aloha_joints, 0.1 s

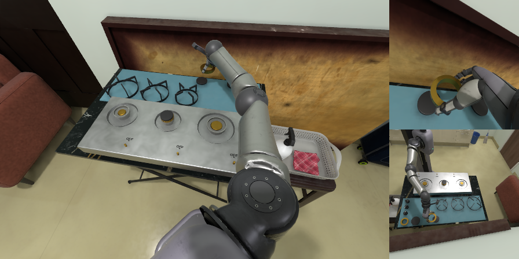R joints 75 56 117 42 -133 -58 76, 617 -571 824, 40 8 -91, 20 -98 0, 50, tips 11 -4 105, 13 79 105, 5 38 53, -8 36 47. Torso joints 633. Base. Head -40 55. Camera 107 -49 1294, 44 -37 -82, -64 -77 0
[1.311, 0.983, 2.042, 0.726, -2.314, -1.011, 1.333, 0.62, 0.011, -0.004, 0.105, 0.013, 0.079, 0.105, 0.005, 0.038, 0.053, -0.008, 0.036, 0.047, 0.633, 0.000, 0.000, 0.000, -0.698, 0.960]

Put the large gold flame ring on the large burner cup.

[1.251, 1.170, 2.051, 1.038, -2.233, -1.055, 1.339, 0.43, 0.013, 0.017, 0.106, 0.013, 0.056, 0.105, 0.005, 0.038, 0.053, -0.008, 0.036, 0.047, 0.633, 0.000, 0.000, 0.000, -0.696, 0.960]
